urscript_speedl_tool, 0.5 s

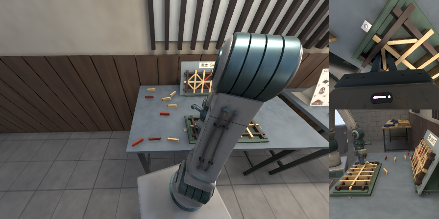R 219 591 379, 0 100 0, 69 0 72, 18. Base. Camera 622, 0 73 69, 100 0 0

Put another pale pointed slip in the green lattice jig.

speedl(in_tool([0.023, 0.005, -0.076, 0.00, 0.00, -0.11]), a=5)
rq_move(214)
set_base([0.000, 0.000, 0.000])
